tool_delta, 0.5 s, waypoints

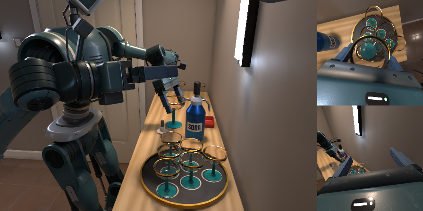R -13 108 436, 81 7 58, 57 -28 -77, 110. L 62 322 797, 36 91 -22, -54 1 -84, 89. Base. Camera 588, 0 37 93, 100 1 0

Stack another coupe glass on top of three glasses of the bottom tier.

R500500500 L554597538495500510495 B500500500
